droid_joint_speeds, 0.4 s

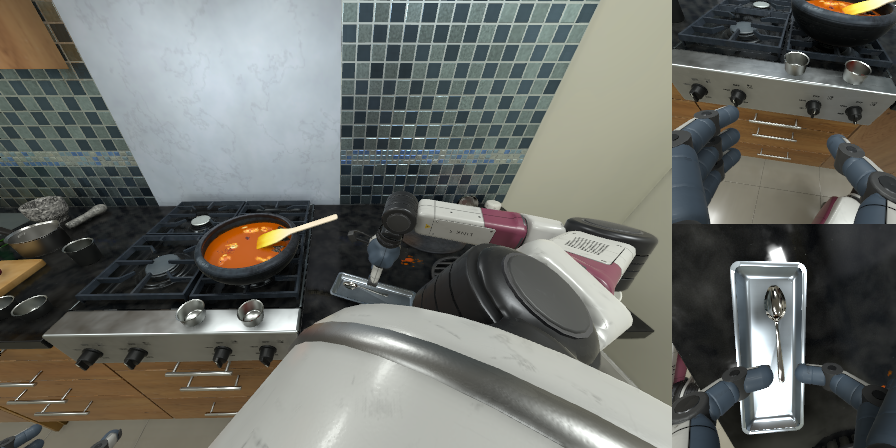R joints 111 122 61 136 69 80 -93, 265 -491 992, 21 -4 -98, 33 -94 11, 18, tips 0 -18 129, 23 102 129, 0 17 131, -23 100 132. L joints 54 62 99 138 24 38 -43, 442 84 1038, 56 -64 -52, -75 -66 0, 83, tips 0 51 145, 23 -50 147, 0 -50 147, -23 -50 147. Torso joints 311. Camera 92 -71 1472, 48 -67 -57, -81 -58 0

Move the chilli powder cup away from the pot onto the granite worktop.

[0.00, 0.00, 0.01, 0.00, 0.00, 0.00, -0.01, 0.86, 0.000, 0.000, 0.000, 0.000, 0.000, 0.000, 0.000, 0.000, 0.000, 0.000, 0.000, 0.000, 0.02, 0.11, 0.01, 0.02, 0.11, -0.06, -0.08, 0.34, 0.000, 0.000, 0.000, 0.000, 0.000, 0.000, 0.000, 0.000, 0.000, 0.000, 0.000, 0.000, -0.001]
